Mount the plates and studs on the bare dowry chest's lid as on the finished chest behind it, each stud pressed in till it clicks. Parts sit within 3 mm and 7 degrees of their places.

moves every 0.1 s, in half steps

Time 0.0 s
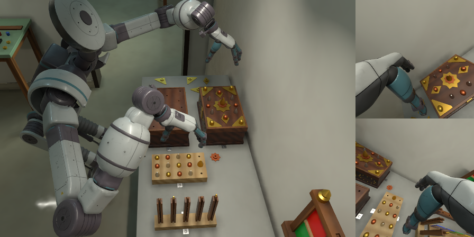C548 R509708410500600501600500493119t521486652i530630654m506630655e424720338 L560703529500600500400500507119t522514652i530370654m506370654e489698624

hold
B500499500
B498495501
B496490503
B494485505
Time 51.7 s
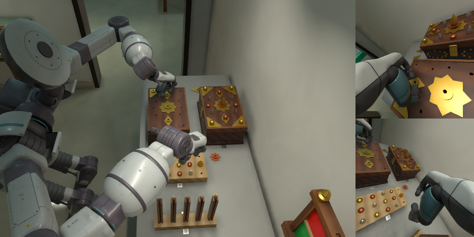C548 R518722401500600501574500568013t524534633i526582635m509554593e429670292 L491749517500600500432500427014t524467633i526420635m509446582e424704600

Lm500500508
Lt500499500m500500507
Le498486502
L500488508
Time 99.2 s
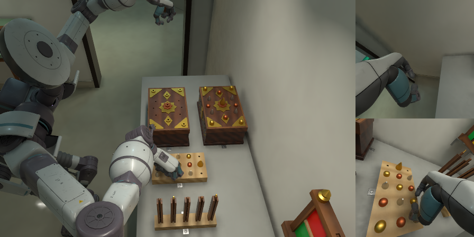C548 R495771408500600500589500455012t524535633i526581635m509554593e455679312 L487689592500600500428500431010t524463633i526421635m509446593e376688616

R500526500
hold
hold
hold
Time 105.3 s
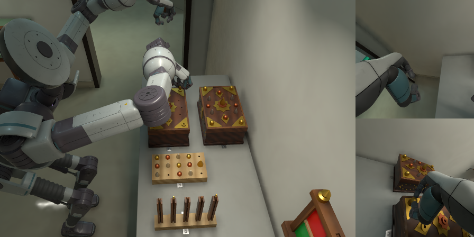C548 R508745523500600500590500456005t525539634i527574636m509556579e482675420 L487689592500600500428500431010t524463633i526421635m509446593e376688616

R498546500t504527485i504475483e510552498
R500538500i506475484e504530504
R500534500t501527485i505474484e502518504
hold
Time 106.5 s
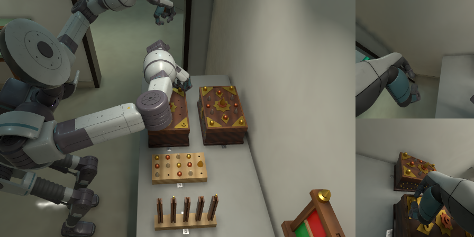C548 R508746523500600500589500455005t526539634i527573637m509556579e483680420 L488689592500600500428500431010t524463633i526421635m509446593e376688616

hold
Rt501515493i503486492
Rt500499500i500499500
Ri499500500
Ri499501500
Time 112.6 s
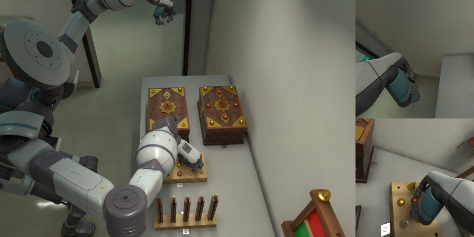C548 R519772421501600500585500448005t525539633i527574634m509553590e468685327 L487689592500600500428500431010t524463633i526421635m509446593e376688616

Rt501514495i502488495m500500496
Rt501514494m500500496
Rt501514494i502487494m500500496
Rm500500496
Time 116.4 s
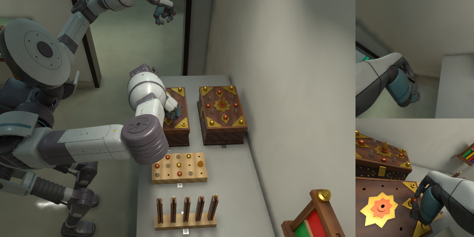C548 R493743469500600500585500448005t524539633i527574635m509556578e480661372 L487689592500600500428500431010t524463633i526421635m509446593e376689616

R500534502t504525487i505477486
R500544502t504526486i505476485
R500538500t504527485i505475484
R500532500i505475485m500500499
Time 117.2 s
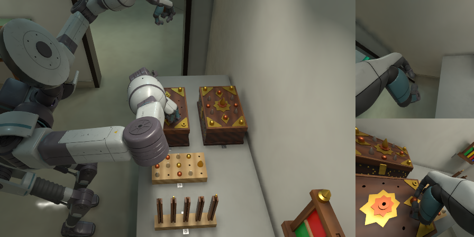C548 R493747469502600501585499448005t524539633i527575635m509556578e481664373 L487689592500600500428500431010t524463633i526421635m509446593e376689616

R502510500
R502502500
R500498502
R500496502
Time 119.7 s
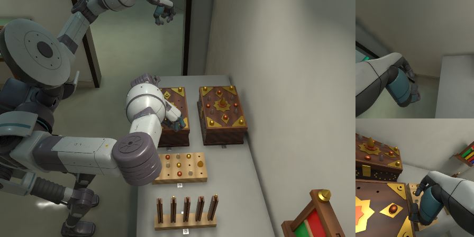C548 R497742453501600500586500450014t524534633i526582635m509554593e475661353 L487689592500600500428500431010t524463633i526421635m509446593e376689616

R524536393500496500500t500503499i500496499m500500498e460522390
R522538395498496500500t500499500i500501500m500500501
R522540395498496500500
R524546395500496500500
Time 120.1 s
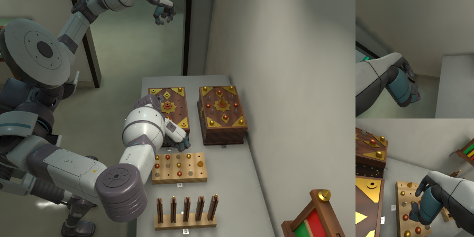C548 R503751429500600500588500453011t524536633i526581635m508554592e466667331 L487689592500600500428500431010t524463633i526421635m509446593e376689616

R524552397500496500500
R519554413500496500500e453534424
R512552438
R507538464500498498500
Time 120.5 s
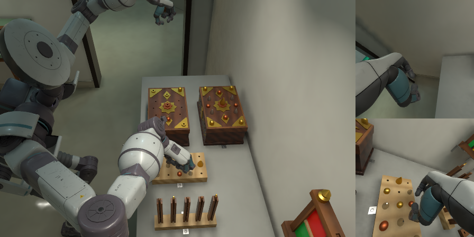C548 R507761410500600500589500455012t524535633i526581635m508554593e457675314 L487689592500600500428500431010t524463633i526421635m509446593e376689616

R503522486
hold
hold
R500498500
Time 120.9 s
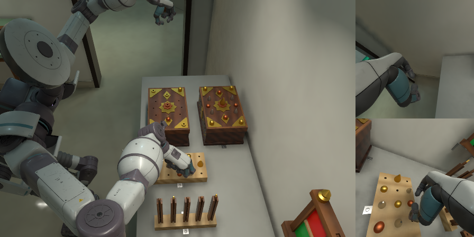C548 R508764409501600500589500455012t524535633i526581635m508554593e456677313 L487689592500600500428500431010t524463633i526421635m509446593e376689616

hold
hold
hold
R500516500
R500532500
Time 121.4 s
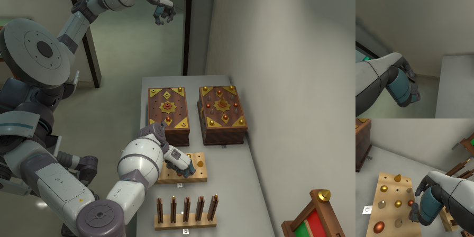C548 R508766408501600500589500455012t524535633i526581635m508554593e456677313 L487689592500600500428500431010t524463633i526421635m509446593e376689616

R500538500
R502532500
R500520500
hold
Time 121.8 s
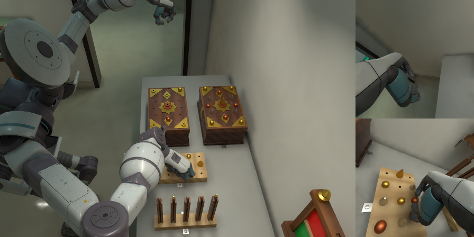C548 R508772409501600500589500455012t524535633i526581635m508554593e458681314 L488689592500600500428500431010t524463633i526421635m509446593e376689616

hold
Rt500501500i500499500
Rt500504501i500496501
hold
Rt500504500i500495500
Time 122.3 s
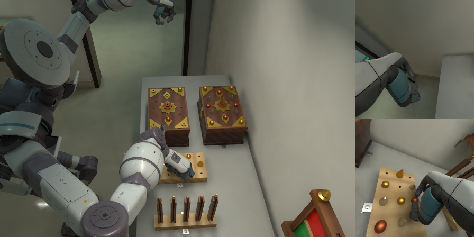C548 R508771409501600500589500455008t524538633i526579636m508554593e457681314 L487689592500600500428500431010t524463633i526421635m509446593e376689616

Ri501494500
hold
Rt500498500i500499500
Rt501503498i501496497m500500498
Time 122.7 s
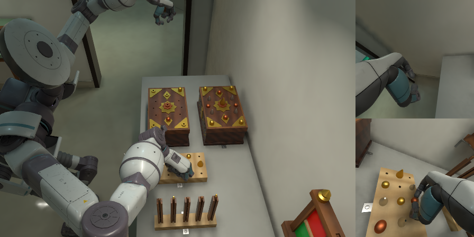C548 R508771409501600500589500455006t524538633i527575636m508554593e457681314 L487689592500600500428500431010t524463633i526421635m509446593e376689616

Rt501509496i501492495m500499496
Rt501513494i502489494
Rm500500496
Rt502514494i503487494m500500496
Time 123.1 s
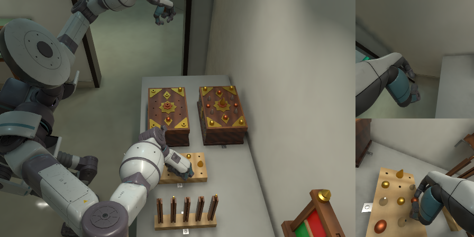C548 R508771409501600500589500455005t524539633i527574635m509554588e457681314 L487689592500600500428500431010t524463633i526421635m509446593e376689616

Rm500500496
Rt502511496i502490496m500500496
Rt501508497i500493497m500500496
R500498500m500500496
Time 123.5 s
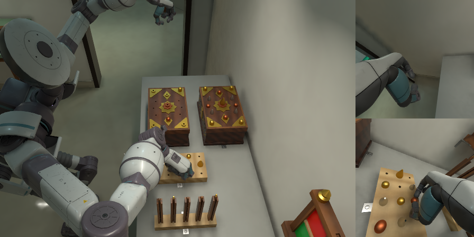C548 R508771409501600500589499455005t524539633i527574636m509554582e457681314 L487689592500600500428500431010t524463633i526421635m509446593e376689616

R500478500m500500496
R500452502m500501497e492472500
R499430514t501509496i501492496e494456504
R495420530m500502499
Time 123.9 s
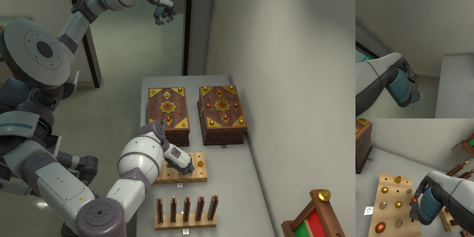C548 R508761410501600500589499455005t524539633i527574636m509555579e456676314 L487689592500600500428500431010t524463633i526421635m509446593e376688616

R492422558
R489430580i502491496
R487442594t502511495i502490495e545454580
R486450598t502512494i502489494e547458592
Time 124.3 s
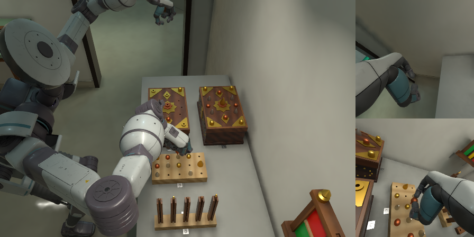C548 R505747426501600500590499455006t524539633i527574636m509556578e462667325 L488689592500600500428500431010t524463633i526421635m509446593e376689616

R486456602t502514494i502487494e546464598
R484462603i502487493e542466598
R484466605e538468599
R482468605t502514493e534474601
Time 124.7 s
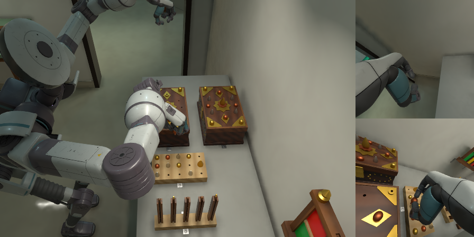C548 R501739448501600500589499455005t524539634i527574636m509556579e471660345 L487689592500600500428500431010t524463633i526421635m509446593e376688616

R484472605e530478603
R484474607
R484478607
R482480607
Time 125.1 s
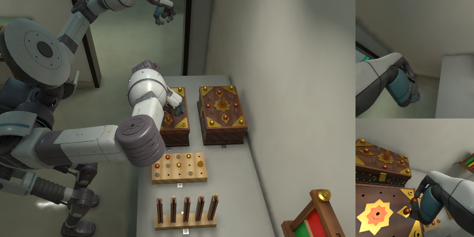C548 R498734470500600500589499455005t524539634i527574636m509556579e477656368 L487689592500600500428500431010t524463633i526421635m509446593e376689616

R482484607e512488609
R482488609e508490608
R484490609e504496608
R484496609e502506608
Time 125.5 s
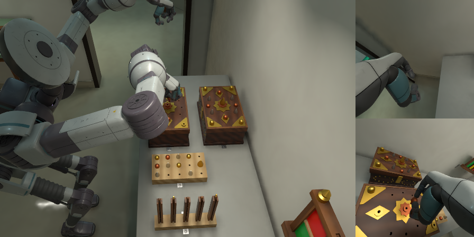C548 R494732493500600499589499455005t524539634i527574636m509556579e479654391 L487689592500600500428500431010t524463633i526421635m509446593e376688616

R484504609e498508606
R484514603e496516602
R487526580e505542576
R490536552e512556546
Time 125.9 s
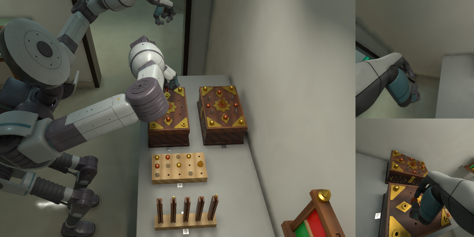C548 R491736512500600499589499455005t524539634i527574636m509556579e479659411 L487690592500600500428500431010t524463633i526421635m509446593e376689616

R497526522e511544520
hold
R500500498
hold
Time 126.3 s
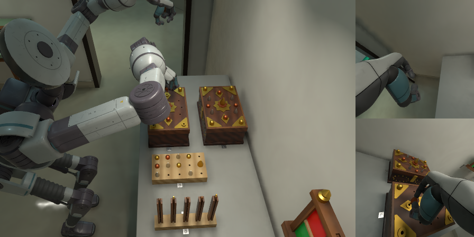C548 R491738514500600500590500455005t524539634i527574636m509556579e481664414 L487689592500600500428500431010t524463633i526421635m509446593e376689616

hold
hold
R500500500
hold
hold
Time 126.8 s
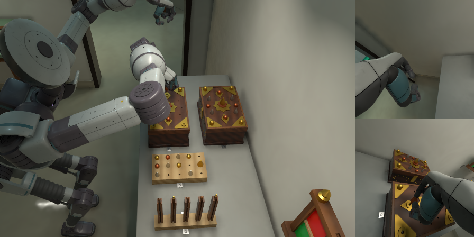C548 R491738514500600500590500455005t524539634i527574636m509556579e481664414 L488689592500600500428500431010t524463633i526421635m509446593e376689616

R500508498
R502516498
R502522498
R500520498
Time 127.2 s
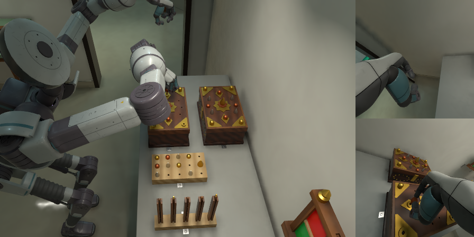C548 R491740514501600500590499456005t524539634i527574636m509556579e481666414 L487689592500600500428500431010t524463633i526421635m509446593e376689616

R498512500
R500504500
R500500500
hold
hold
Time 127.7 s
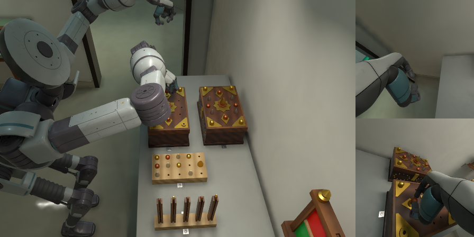C548 R491742513500600500590499456005t524539634i527574636m509556579e481667414 L487689592500600500428500431010t524463633i526421635m509446593e376689616

R500502502e504514500
R500506504e506522502
R500514502e508532502
R500516502e508530498
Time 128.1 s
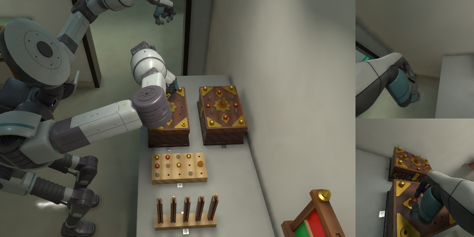C548 R491743514501600500590499455005t524539634i527574636m509556579e482670414 L487689592500600500428500431010t524463633i526421635m509446593e376689616

Re506524498
R500502500
hold
hold
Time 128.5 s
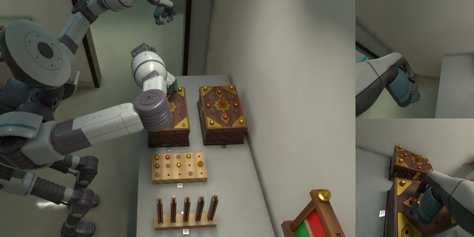C548 R491745514500600500590499456005t524539634i527574636m509556579e483673414 L488689592500600500428500431010t524463633i526421635m509446593e376689616

R500510500t503517492i503484491
R500522500t504525487i505478486
R500530500t504526486i505477485
R500532500t505527486i506475485
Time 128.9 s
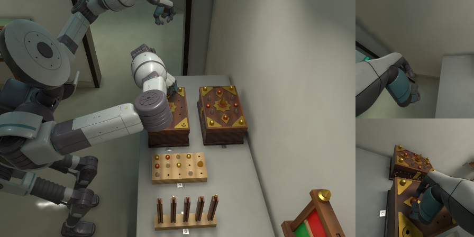C548 R491747514501600500590499455006t524539633i527574635m509556579e483674414 L487689592500600500428500431010t524463633i526421635m509446593e376689616

R500534500t504527486
hold
L506504502500500500500
hold
R500530500
R500520500
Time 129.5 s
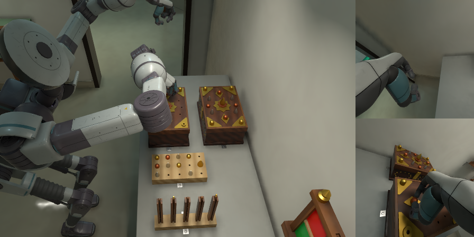C548 R491747514501600501589499455006t524539633i527574635m509556579e483675414 L487689591500600500428500431010t524463633i526421635m509446593e376689616

R500508500
R500502500
R500496500
R500496500
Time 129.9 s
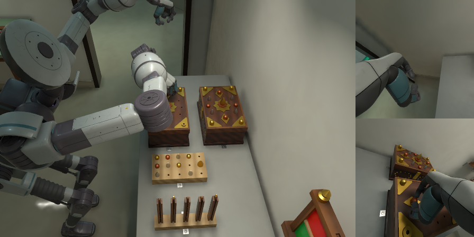C548 R491746514500600500590500455005t524539634i527574636m509556579e483674414 L488689592500600500428500431010t524463633i526421635m509446593e376689616

Rt503525486i505476485
hold
Rt504527484i506475483
hold
hold
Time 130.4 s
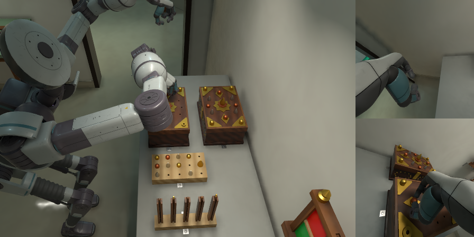C548 R491746514500600500590499455005t524539634i527574637m509556579e483674414 L488689592500600500428500431010t524463633i526421635m509446593e376689616

Rt502514493i503486492
Rt501500500i501500500
Rt500499500i500501500
R500500500
Rt500498500i500502500
Rt500498500i500502500
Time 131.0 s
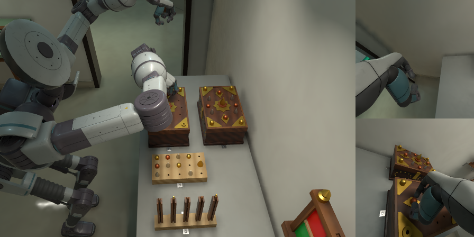C548 R491746514501600500590499456007t524538634i527575637m509556579e483674414 L488689592500600500428500431010t524463633i526421635m509446593e376689616

Rt500495500i499505500m500500501
Rt500494499i499508499m500499506
Rt500496499i499506499m500500507
Rt500499499m500500507
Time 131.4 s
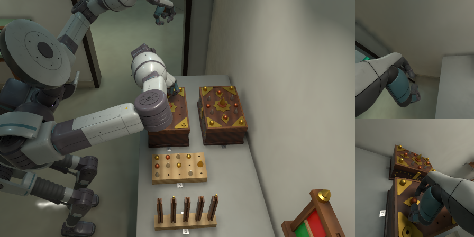C548 R491746514501600500590499456016t524533634i526582636m509555583e483674414 L488689592500600500428500431010t524463633i526421635m509446593e376689616

Rm500500507
Rm500499506
Rt500501500m500499505
hold
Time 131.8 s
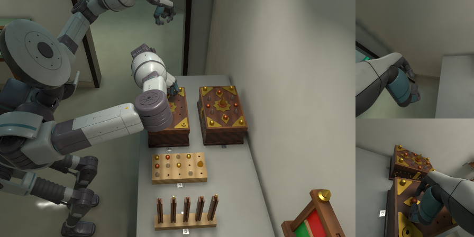C548 R491746514500600500590500456015t524533633i526583636m509555592e483674414 L488689592500600500428500431010t524463633i526421635m509446593e376689616

R500486500
R500462498m500500501
R505452476500502500500
R512462438500504500500e494442442
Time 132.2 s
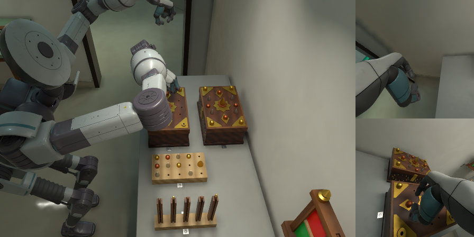C548 R491739511501600500589499455014t524534633i526583636m509554593e483671412 L487690592500600500428500431010t524463633i526421635m509446593e376689616

R517478407500504500500i500499499e495442414
R520486395500506500500t501503499i501496498m500500499e500466402
R518498393500506502500t500501500i500498500m500500501e502490398
R520502395500506502500t500502499i500498499m500500499
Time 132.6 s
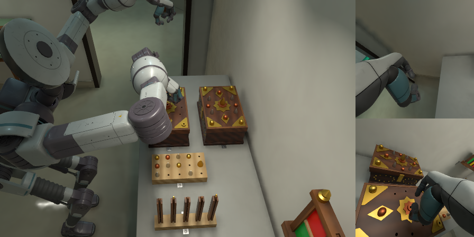C548 R495737489501600501587500451011t524536633i526580635m509554593e482663393 L488689592500600500428500431010t524463633i526421635m509446593e376688616

R520506395498506502500t501507498i501494498m500500497e487476405
R520508395498506500500t500499500i500499500m499500500e479464409
R518510395500506500500t500502500i500497500m500500499e477472407
R518516395500506500500t499497502i499504502m500500502
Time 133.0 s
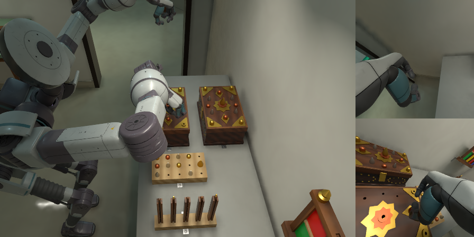C548 R499739467501600501585500448008t524538632i526577634m508554591e479658372 L487689592500600500428500431010t524463633i526421635m509446593e376689616

R520522397498506502500t500498501
R520530399498506502500t500498501
R518536403500506500500i500501500
R516544405500506500500
